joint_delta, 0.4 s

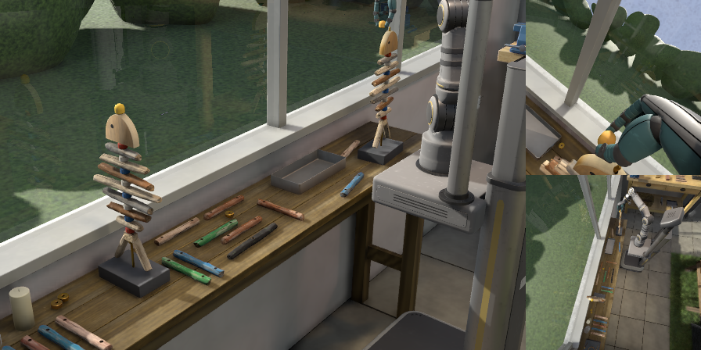R joints 49 -2 3 83 37 85 -45, 386 -163 448, -2 26 -97, 99 10 0, 9, tips 13 23 105, 13 51 106, 6 37 53. Torso joints 518. Base. Camera -747 1751 957, 58 -69 -42, -77 -64 0

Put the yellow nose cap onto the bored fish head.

R522547471435508544472491t502513496i502487496m500500500 B500500500
